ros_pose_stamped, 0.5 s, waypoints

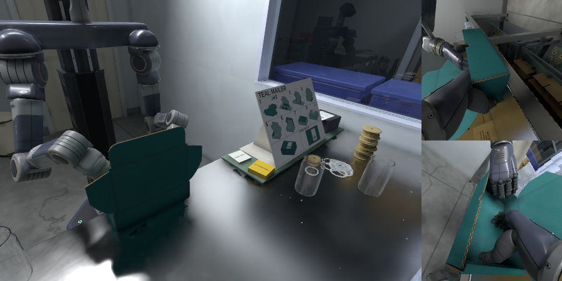R 494 -92 767, 16 -4 -99, 29 96 1, 77, tips 16 1 124, 21 95 125, 4 92 125, -13 93 121, -27 91 108. L 513 68 779, 81 1 -58, 0 100 3, 5, tips 13 -35 123, 20 -55 124, 5 -56 123, -13 -56 121, -28 -57 109. Base. Camera 1018 -271 1275, -63 60 -49, 67 74 5
right_pose: {position: {x: 0.4936, y: -0.0918, z: 0.7671}, orientation: {x: 0.148, y: 0.986, z: -0.007, w: 0.080}}
right_gripper: {position: 0.0768}
right_thumb: {thumb_x: 0.0159, thumb_y: 0.0014, thumb_z: 0.1240}
right_index: {index_x: 0.0210, index_y: 0.0947, index_z: 0.1250}
right_middle: {middle_x: 0.0042, middle_y: 0.0916, middle_z: 0.1253}
right_ring: {ring_x: -0.0129, ring_y: 0.0927, ring_z: 0.1214}
right_little: {little_x: -0.0271, little_y: 0.0914, little_z: 0.1084}
left_pose: {position: {x: 0.5135, y: 0.0683, z: 0.7786}, orientation: {x: 0.009, y: 0.890, z: 0.012, w: 0.457}}
left_gripper: {position: 0.0051}
left_thumb: {thumb_x: 0.0132, thumb_y: -0.0354, thumb_z: 0.1235}
left_index: {index_x: 0.0204, index_y: -0.0553, index_z: 0.1239}
left_middle: {middle_x: 0.0046, middle_y: -0.0556, middle_z: 0.1227}
left_ring: {ring_x: -0.0126, ring_y: -0.0564, ring_z: 0.1210}
left_little: {little_x: -0.0281, little_y: -0.0567, little_z: 0.1092}
base: {forward: 0.0000, left: 0.0000, turn_left: 0.000}

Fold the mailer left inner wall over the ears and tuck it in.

right_pose: {position: {x: 0.4947, y: -0.0975, z: 0.7539}, orientation: {x: 0.141, y: 0.987, z: -0.011, w: 0.078}}
right_gripper: {position: 0.0744}
right_thumb: {thumb_x: 0.0149, thumb_y: 0.0020, thumb_z: 0.1242}
right_index: {index_x: 0.0214, index_y: 0.0922, index_z: 0.1258}
right_middle: {middle_x: 0.0042, middle_y: 0.0918, middle_z: 0.1253}
right_ring: {ring_x: -0.0128, ring_y: 0.0922, ring_z: 0.1218}
right_little: {little_x: -0.0275, little_y: 0.0946, little_z: 0.1072}
left_pose: {position: {x: 0.5130, y: 0.0648, z: 0.7785}, orientation: {x: 0.008, y: 0.888, z: 0.010, w: 0.461}}
left_gripper: {position: 0.0003}
left_thumb: {thumb_x: 0.0137, thumb_y: -0.0397, thumb_z: 0.1226}
left_index: {index_x: 0.0201, index_y: -0.0543, index_z: 0.1239}
left_middle: {middle_x: 0.0047, middle_y: -0.0545, middle_z: 0.1227}
left_little: {little_x: -0.0280, little_y: -0.0567, little_z: 0.1093}
base: {forward: 0.0000, left: -0.0001, turn_left: 0.000}
